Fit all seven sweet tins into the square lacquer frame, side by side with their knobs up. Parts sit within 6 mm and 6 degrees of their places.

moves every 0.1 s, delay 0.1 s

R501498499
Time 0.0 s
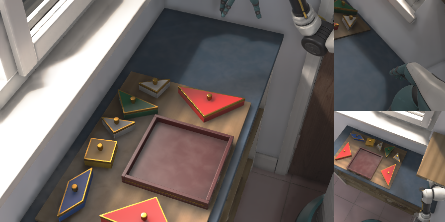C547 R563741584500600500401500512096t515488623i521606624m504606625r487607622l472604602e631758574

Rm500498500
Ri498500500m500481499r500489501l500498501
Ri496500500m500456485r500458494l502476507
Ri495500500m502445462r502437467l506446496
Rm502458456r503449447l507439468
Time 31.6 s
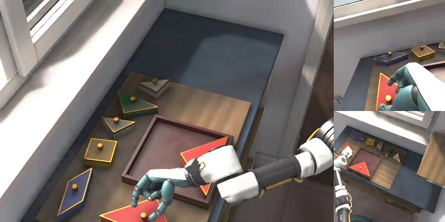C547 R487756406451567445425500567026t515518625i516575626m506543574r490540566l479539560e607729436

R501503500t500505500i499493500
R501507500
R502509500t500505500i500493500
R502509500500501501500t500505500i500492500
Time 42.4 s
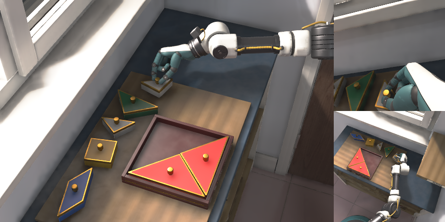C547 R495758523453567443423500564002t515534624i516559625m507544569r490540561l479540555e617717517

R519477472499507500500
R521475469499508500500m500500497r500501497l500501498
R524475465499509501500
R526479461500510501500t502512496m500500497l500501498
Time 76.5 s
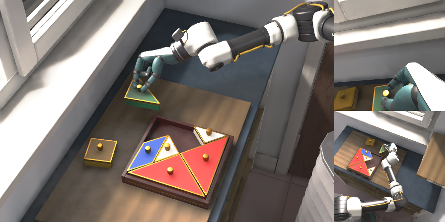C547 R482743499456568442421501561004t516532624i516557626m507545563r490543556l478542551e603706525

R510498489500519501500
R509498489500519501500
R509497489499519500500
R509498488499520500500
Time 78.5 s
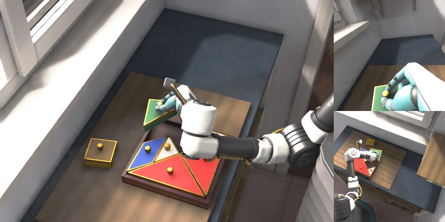C547 R498743480436568535549500587004t516532624i516557626m507545563r490543556l478542551e587747447

R506513491499517500500
R505511492500513500500
R504506495500508500500
hold
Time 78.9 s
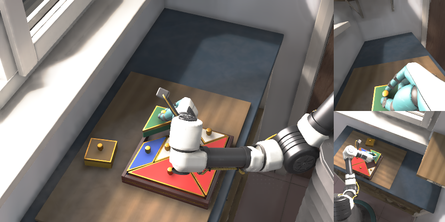C547 R500749477445568549567501574004t516532624i516557626m507545563r490543556l478542551e583744441

R502499499500501500500
hold
hold
hold
hold
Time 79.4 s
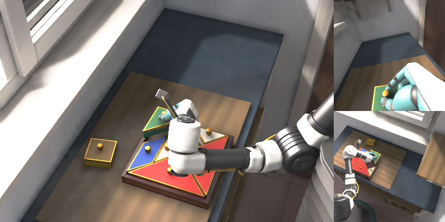C547 R500749477446568550568501573004t516532624i516557626m507545563r490543556l478542551e582744441

hold
R500499500
hold
hold
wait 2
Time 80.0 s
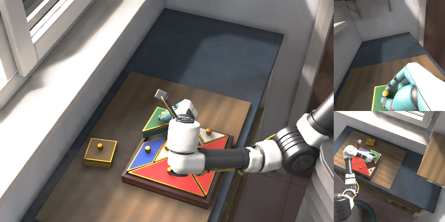C547 R500750477446568549568501573004t516532624i516557626m507545563r490543556l478542551e582744441

R501499499501499499500
R501501499502497498500
R502503499
R502503499
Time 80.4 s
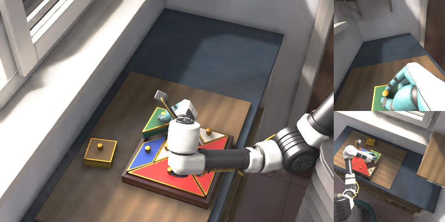C547 R500750477446568549567499575004t516532624i516557626m507545563r490543556l478542551e583744441

R501504499
R501504499
R501504499
R501503499
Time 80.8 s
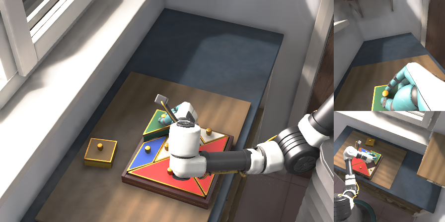C547 R500752477446568549566498575004t516532624i516557626m507545563r490543556l478542551e584745441

R501503500
R502503500
R502503500
R501503499
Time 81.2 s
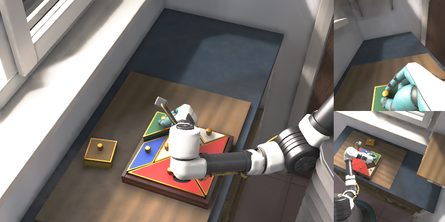C547 R500755478446568549566498575004t516532624i516557626m507545563r490543556l478542551e584745441

R501503499
R501504499
R501504500
R501503500t501514496
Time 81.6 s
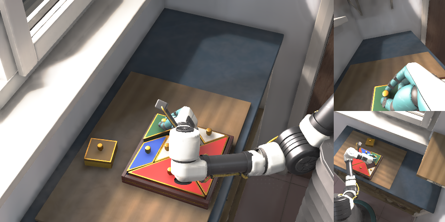C547 R500757478446568549566498575004t516532624i516557626m507545563r490543556l478542551e585745441

R501503500
R501503499
hold
hold
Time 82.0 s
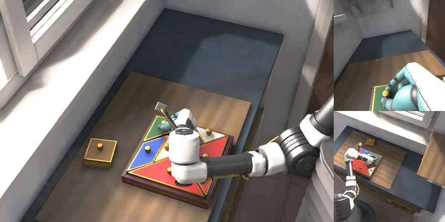C547 R500759478446568549566498575004t515532624i516557626m507545563r490543556l478542551e585745442

hold
Rt500507498i501493498
R501498500t499500500i500499500
Rt500498500i500502500
Rt500496500i499504500
R501495499t500490500i499512499m500500502r500499502l500499501
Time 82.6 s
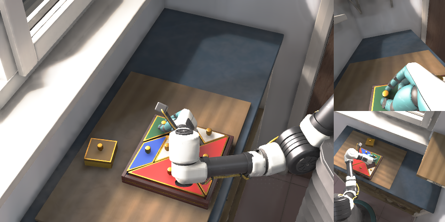C547 R500759478446568549566498575007t515530625i516559626m507545563r490543556l478542551e585745442

R500491499t500484500i499518499m500497504r500497503l501497503
R495483497500498500500t500490500i500514500m500500505r500499505l501498505
R489479494500495500500t500496500i500507500m500499507r500499503
R476480489500490501500i500501500m500500506r500501505l500500502
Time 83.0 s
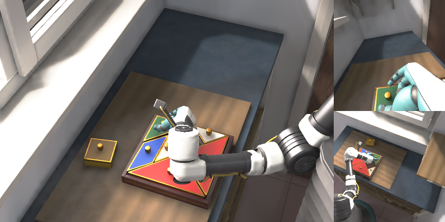C547 R498755477445569548565498576027t515517625i515576626m507544567r490541560l479539554e584745441

R466487485500485501500m500500506r500499505l500501503
R458492482500483501500l500500503
R456497481500481501500r500499503
R454500481499481501500
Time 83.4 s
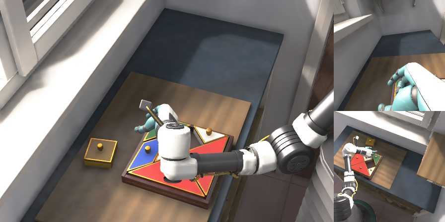C547 R483751471436568536547499588027t515518625i515576625m507544574r490540565l478540558e578741439

R455503482499481501500l501500501
R456507482499481501500
R460511483500483501500
R470509487500487501500
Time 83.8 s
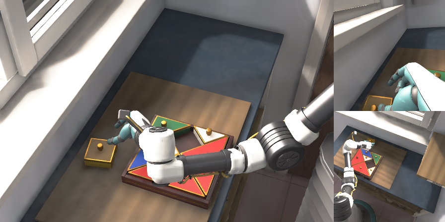C547 R463754463429568517523500597027t515518625i515576625m507544574r490540566l479539559e571736438

R482505492500491501500
R493502496
hold
hold
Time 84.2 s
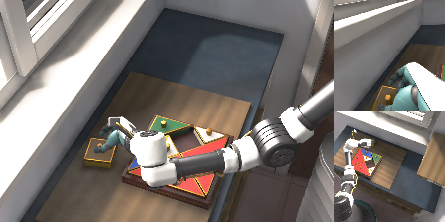C547 R456756459427567509512500599027t515518625i515576625m507544574r490540566l479539559e567733438

hold
R501503500t500506500i500495500
R502507500
R502509500t499506500i500495500
R501508500499500501500t500505500i500495500
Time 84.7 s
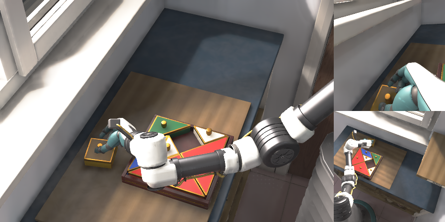C547 R456758460427567509512500599021t515522625i515572625m507544574r490540566l479539559e567733438

R501506500t500505500i500495500
R502503499t500505500i500495500
Rt500506500i500494500
R501498499t500505500i501494500
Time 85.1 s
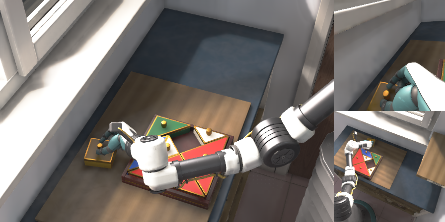C547 R456761460426567509512501599013t515528625i515567626m507544574r490540566l479539559e568734438

Rt500506500i501494500
R501498500t500506500i501494500
Rt500504500i500494500
Rt500505498i500496498
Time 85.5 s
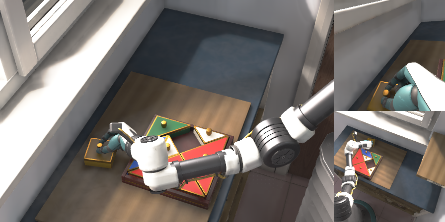C547 R456761460426567509512501599004t515533625i516561626m507544574r490540566l479539559e568734438

Rt500509496i501491496m500500498r500500498l500500499
Rt501515495i502488495m500500497r500500497l500500497
R501497499
R501492499i502488496m500500497r500500497l501500497
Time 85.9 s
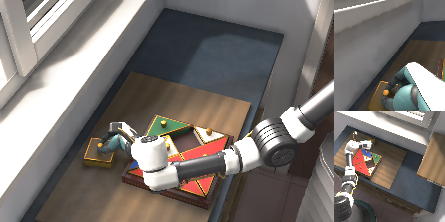C547 R456762460426567509512501599003t515534624i516559625m507544573r490540565l479539558e568734438

R502486499t501513496m500500497r500500497l501501498
R506477500500498500500m500500497l501501498
R513471502501495500500m500500497r500500497l500500498
R523469504501491500500
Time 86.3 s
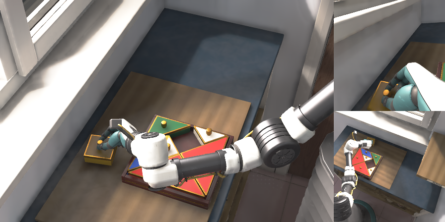C547 R457757460426567508511501599002t515534624i516560625m507544569r490540561l479540555e568734438

R530471505500489500500m500500497r500500497l500500498
R536475507500486500500
R541480508500483501500t502513496m500500497r500501498l500501498
R544487508500482501500
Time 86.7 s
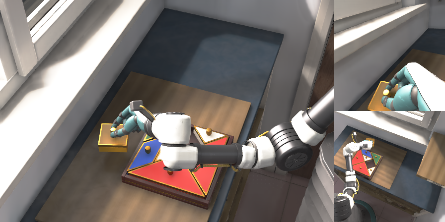C547 R468746461426567496496501600002t515534624i516560625m507544566r490540558l479540552e580743442

R544493508500482501500m500501498l500501499
R544497508500483500500m500501498r499501499
R545498508500483500500
R545497506500486500500
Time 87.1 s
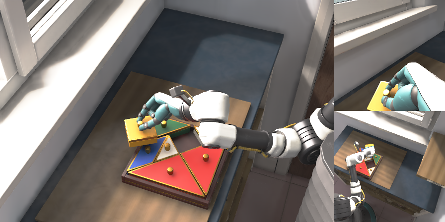C547 R486744464429567477470501595003t515534624i516560625m507545563r490541557l478541551e598751455

R545497506500490500500r500502499
R544499505500495500500
R541502505
R533507504
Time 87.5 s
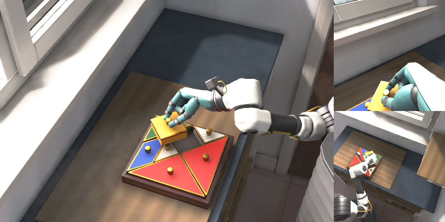C547 R505743467433567467456501590003t515534624i516560625m507545563r490543556l478541551e617752471

R522512502
R511512500
R504509499
R501504499
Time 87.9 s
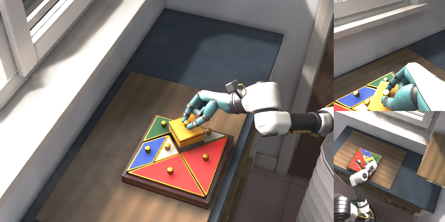C547 R516748468433567467456501590003t515534624i516560625m507545563r490543556l478541551e630750475

R500501499
hold
hold
hold
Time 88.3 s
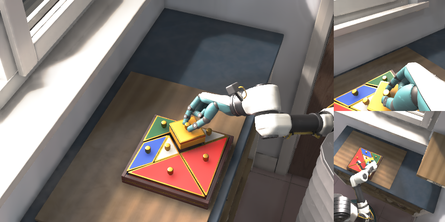C547 R516749468433567467456501590003t515534624i516560625m507545563r490543556l478541551e631750475

R500499499500499500500
R499501499499499500500
R499503499499499500500
R500503499
R500503499
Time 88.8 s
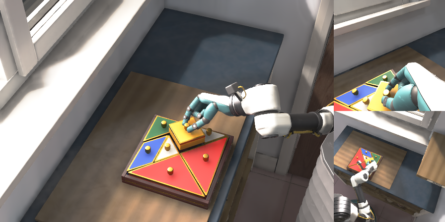C547 R515750468434567465455502589003t515534624i516560625m507545563r490543556l478541551e631750476

R500503499
R500504499
R501504499
R501504499
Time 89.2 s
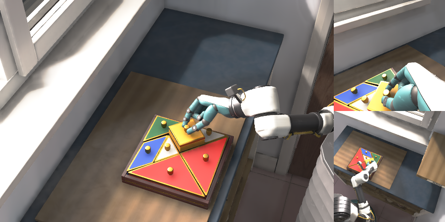C547 R515752468434566465455502589003t515534624i516560625m507545563r490543556l478541551e632750476

R500503499
R500503499
R500503499
R500504499
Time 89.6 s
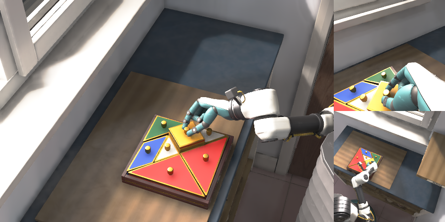C547 R515754468434566465455502589003t515534624i516560625m507545563r490543556l478541551e633750476

R500504499
R500503499
R500503499
R501503499
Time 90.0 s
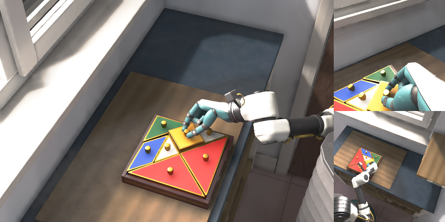C547 R515757468434566465455502589003t515534624i516560625m507545563r490543556l478541551e634750476

R501504499
R500504499
R500504499
hold
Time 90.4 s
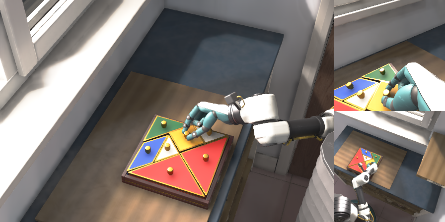C547 R515759468434567465455502589003t515534624i516560625m507545563r490543556l478541551e635750475

R500498499
R500498499
hold
hold
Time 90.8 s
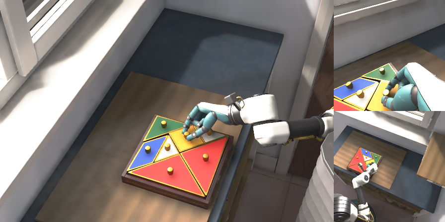C547 R516759468434567465455502589003t515534624i516560625m507545563r490543556l478541551e635750475

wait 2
Rt501512496
Rt501506498i501494498
Rt500499500i500501500
R500498499t500498500i500502500
R500497499t500496500i499504500
R500493499t500488500i499512500m500499503r500499502l500499501
R500489499t500477500i499523500m500499504r500497504l500499503
R500481500i500519500m499499508r500498506l501497504
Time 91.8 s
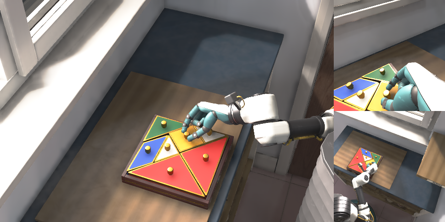C547 R516758468434566465455502589011t515529625i515565625m507545563r490543556l478541551e635750475

R500473502m499499507r500499504l501499506
R501469504m500500506
R502468507t500499500m500500504r500500502l500500502
R502468509r500500502l500500502
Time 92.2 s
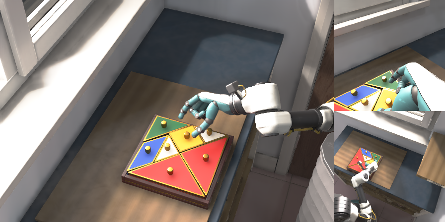C547 R516748469434566465455502589039t515509625i515584625m506544572r490541562l479539557e631748480

R502469509r500500502
R502471508r500500502l500500502
R502473508r500500502
R502477507
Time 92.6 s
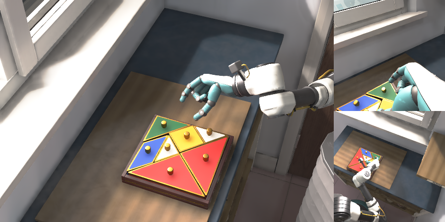C547 R517736474434566465455502589040t515509625i515584625m506544574r490540564l479539559e625740498

R501483504r500500501e480428565
R500489499e482441544
Re490469520
hold
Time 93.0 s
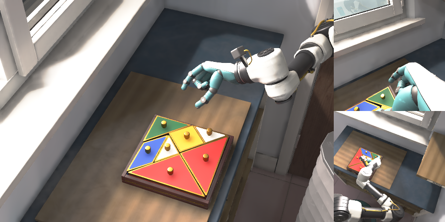C547 R518729476434566465455502589040t515509625i515584625m506544574r490540566l478539560e618715523

hold
hold
hold
hold
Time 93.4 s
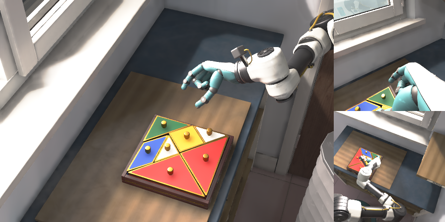C547 R517729476434566465455502589040t515509625i515584625m506544574r490540566l478539560e617712524

hold
hold
hold
hold
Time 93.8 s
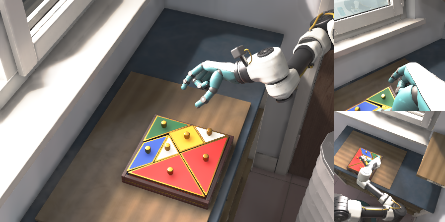C547 R517729476434566465455502589040t515509625i515584625m506544574r490540566l478539560e617712524

hold
hold
hold
hold
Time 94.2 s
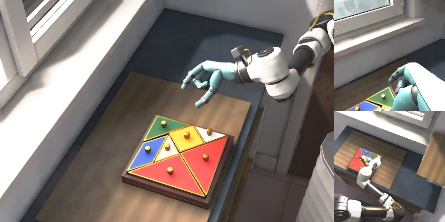C547 R517729476434566465455502589040t515509625i515584625m506544574r490540566l478539560e617712524

done
